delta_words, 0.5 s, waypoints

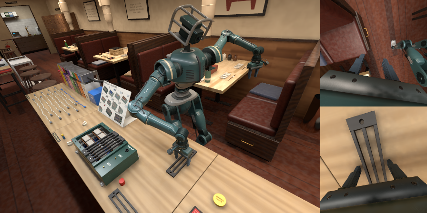R 60 798 629, 0 100 1, -72 -1 70, 76. L 723 575 1255, 0 100 1, -96 0 -29, 52. Base. Camera 814, -5 54 84, 100 9 0

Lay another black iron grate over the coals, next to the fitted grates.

R down 2 tipaway 0 close 27 B500500500
